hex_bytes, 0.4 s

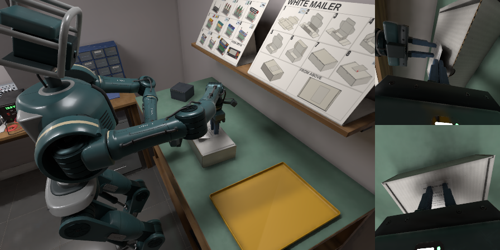R 81 616 757, 0 100 0, 34 0 -94, 25. L -5 609 728, 89 32 33, -29 95 -13, 0. Base. Camera 703, -5 61 79, 100 8 0

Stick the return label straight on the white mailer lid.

80C7FE80F800800800C4C8018027F8800800800DF5800800800
